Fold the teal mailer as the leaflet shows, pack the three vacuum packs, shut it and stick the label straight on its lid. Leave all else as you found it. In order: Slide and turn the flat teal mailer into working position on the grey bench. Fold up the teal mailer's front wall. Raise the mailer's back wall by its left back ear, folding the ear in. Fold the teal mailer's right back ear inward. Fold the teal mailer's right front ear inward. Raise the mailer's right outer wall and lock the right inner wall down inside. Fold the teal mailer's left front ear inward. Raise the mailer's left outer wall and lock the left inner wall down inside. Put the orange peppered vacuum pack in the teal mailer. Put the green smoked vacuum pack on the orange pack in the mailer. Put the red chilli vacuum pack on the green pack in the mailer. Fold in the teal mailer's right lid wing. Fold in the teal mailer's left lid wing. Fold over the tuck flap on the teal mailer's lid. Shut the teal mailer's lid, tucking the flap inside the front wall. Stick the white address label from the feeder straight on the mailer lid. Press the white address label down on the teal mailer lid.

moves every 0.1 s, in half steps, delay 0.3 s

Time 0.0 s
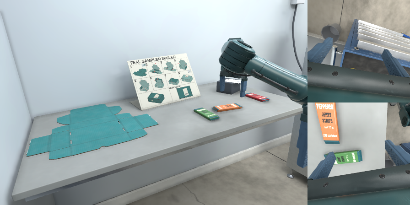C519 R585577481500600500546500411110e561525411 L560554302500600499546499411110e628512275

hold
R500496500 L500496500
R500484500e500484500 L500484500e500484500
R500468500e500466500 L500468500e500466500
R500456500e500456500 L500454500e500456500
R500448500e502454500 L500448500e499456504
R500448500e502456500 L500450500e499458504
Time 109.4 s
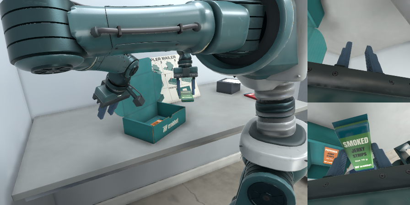C519 R529576483497596473599500489055e598508522 L452566409455581538436500423030e465501317

R427498453500536500500
R429506452500536500500
R431516452500534502500
R438532458500530502500
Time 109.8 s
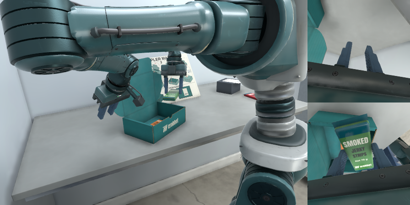C519 R512573475491596474593499463055e583508521 L452566409455581538436500423030e465501317

R451544465500526500500
R474532481500516500500
R491512494
hold
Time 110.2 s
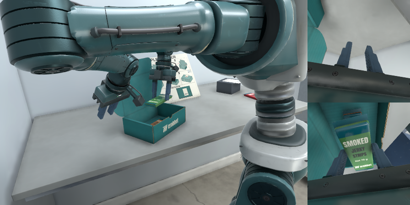C519 R498578465484596477581499442055e569512516 L452565409455581538436500423030e465501317

hold
R501530502
R503562503
R503576503e494530490
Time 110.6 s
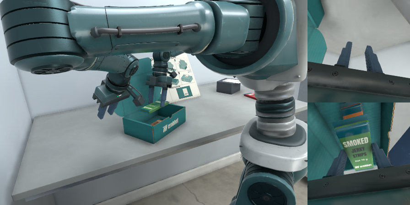C519 R496581463483596478579500438055e568513515 L452565409455581538436500423030e465501317

R501572502
R502556500
R502540500500500500518
R500518502
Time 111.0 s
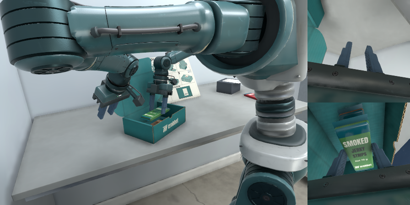C519 R497593464483596478579499438055e567519514 L452565409455581538436500423030e465501317

R500506500
hold
hold
hold
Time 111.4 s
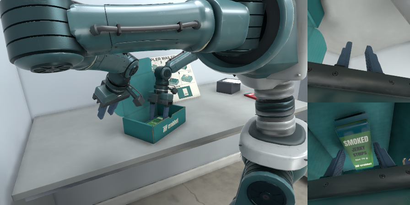C519 R497601464483596478579499438072e567522513 L452566409455581538436500423030e465501317

R504454501
R511412505500502500514
R531400516495506505500
R552414525486512507500
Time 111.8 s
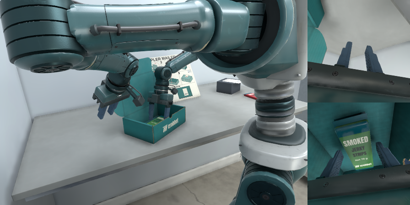C519 R497597464483596478579499438073e567520513 L452566409455581538436500423030e465501317

R570434535479518509500e615470534
R579452540477520511500
R587466542477520511500
R591474543477520511500
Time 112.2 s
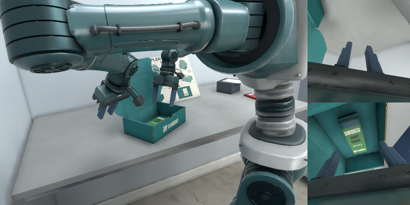C519 R507579469476593471573497432087e585512521 L452566409455581538436500423030e465501317

R592482543477520511500
R592484543477520511500
R592488545477520511500
R592490545477522511500
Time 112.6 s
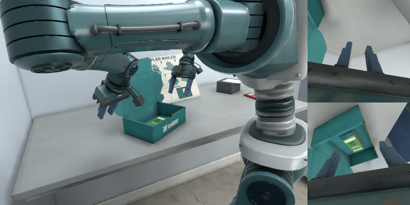C519 R526572478463584460562491422087e617509520 L452566409455581538436500423030e465501317

R589494542480526507500
R585496541483528502500
R581498538488530497500e573472437
R579500538491532494500e567476434
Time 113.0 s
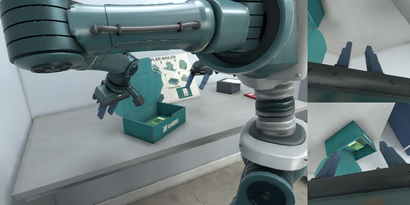C519 R546570488450574455549481415087e644502508 L452565409455581538436500423030e465501317

R579500538491534494500e560476432
R579500538489536493500e551478432
R577500537491536494500
R577500537492534492500
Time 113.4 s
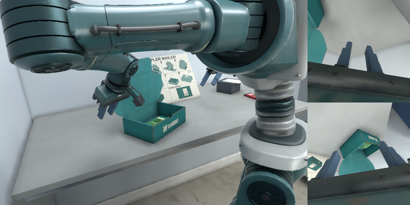C519 R563570496442572462526473407087e659496494 L452566409455581538436500423030e465501317

R579500538492534492500
R579500538491534494500
R577502537491534494500
R577502537491534494500
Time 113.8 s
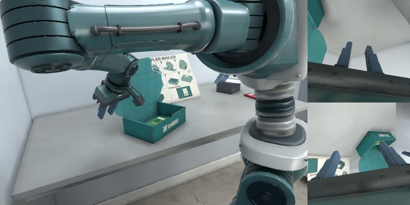C519 R580570504437573474499466406087e667491480 L452565409455581538436500423030e465501317

R575504537494534490500
R570506533497532487500
R566508533500532484500
R564510532501532480500
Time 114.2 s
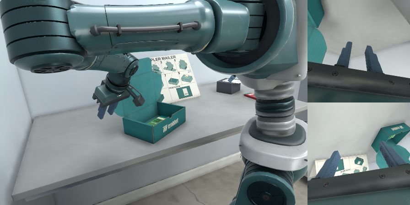C519 R597570512436575486474461412087e671488469 L452565409455581538436500423030e465501317

R562512532503530480500
R562514532503530480500
R564518532503532480500
R563520530503532480500
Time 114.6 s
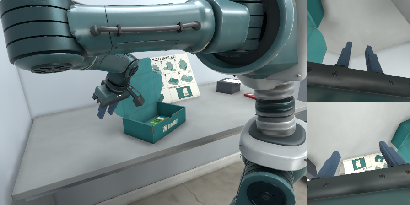C519 R611572519445583501449467421087e671482465 L452566409455581538436500423030e465501317

R561522529501530480500
R561524529501530480500
R558526531503530480500
R558528531503530480500e471470544
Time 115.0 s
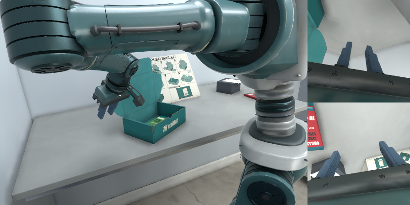C519 R625576526460591513428478435087e669476467 L452565409455581538436500423030e465501317

R556530530503532480500
R554536532503532480500
R546548532502526484500
R534556529501520486500
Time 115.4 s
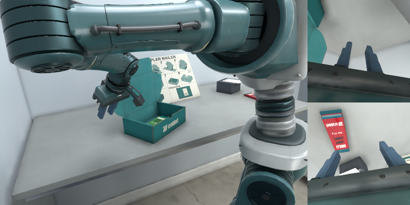C519 R638582532478595522412490453087e663470476 L452565409455581538436500423030e465501317

R520538519502512492500
R507514506
hold
hold
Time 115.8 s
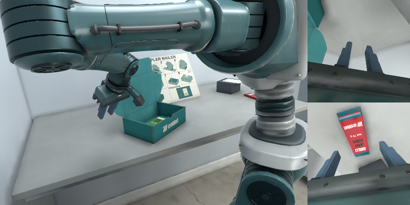C519 R646592538491596526405500467087e655472489 L452566409455581538436500423030e465501317

R499530496500496500500
R499560494500492500500
R498566501
R496550509
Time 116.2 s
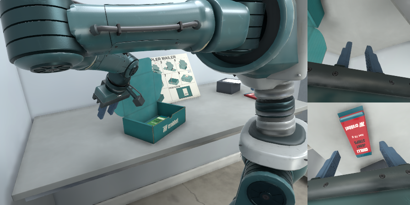C519 R646595538491596526406500467087e656474490 L452566409455581538436500423030e465501317

R496528507
hold
hold
R500500500500500500464
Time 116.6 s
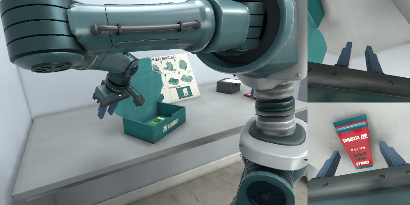C519 R645606539490596526407500464087e655483495 L452566409455581538436500423030e465501317

R500500500
hold
hold
hold
hold
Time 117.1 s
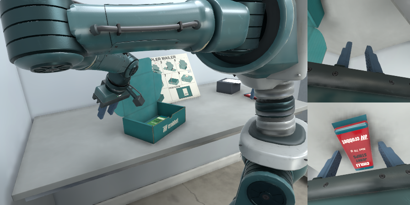C519 R645606539490596526407500464074e655483495 L452566409455581538436500423030e465501317

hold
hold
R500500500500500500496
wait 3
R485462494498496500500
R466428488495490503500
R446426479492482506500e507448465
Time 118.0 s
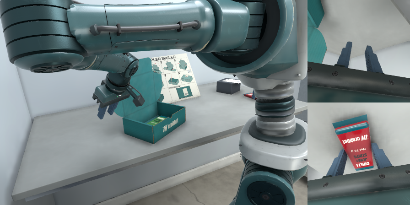C519 R645606538490596526407500464055e655483495 L452566409455581538436500423030e465501317

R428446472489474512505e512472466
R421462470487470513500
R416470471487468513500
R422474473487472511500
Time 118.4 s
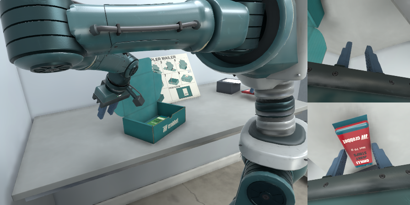C519 R636593535485597521411496455056e656473489 L452566409455581538436500423030e465501317

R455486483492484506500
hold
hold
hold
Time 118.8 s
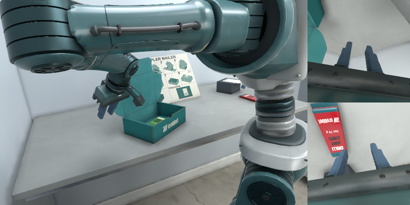C519 R620587529474596507423483439051e657473487 L452565409455581538436500423030e465501317

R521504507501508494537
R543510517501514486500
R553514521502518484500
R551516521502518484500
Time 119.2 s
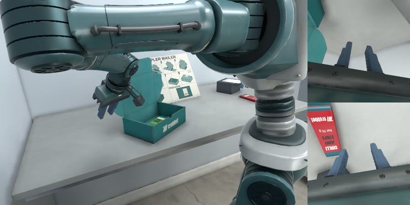C519 R620587529474596507423483439051e657473487 L452565409455581538436500423030e465501317

R545524519502518484500
R537534517502516484500
R523548516502512490500
R511560513501506496500
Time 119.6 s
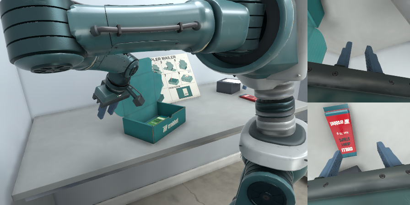C519 R631590533487599511414494449086e652472492 L452565409455581538436500423030e465501317

R502560509500502498500
R499550506
R499530504
hold
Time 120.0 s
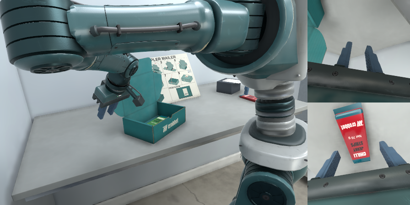C519 R635601537493599512410499456088e648479500 L452566409455581538436500423030e465501317

hold
R498498500500500500463
hold
R500500500
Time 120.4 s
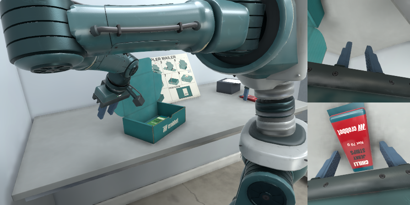C519 R635606537494599512410500456088e647482502 L452565409455581538436500423030e465501317

hold
hold
hold
hold
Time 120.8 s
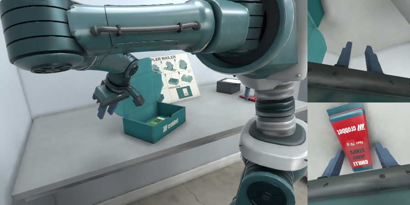C519 R635606537494599512410500456060e647482502 L452566409455581538436500423030e465501317

R500500500500500500495
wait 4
R483462492498496501500
R465426483495490503500
R447424473490480506500
R429446462485474511500
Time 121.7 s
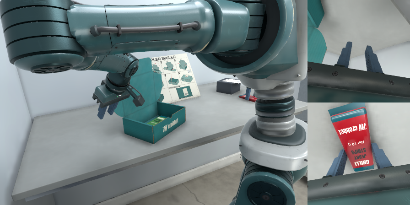C519 R634604536493599512411499455055e648480501 L452565409455581538436500423030e465501317

R419462460482470514500
R417470459483470512500
R415472459483470512500e499506504
R416474457481470512500
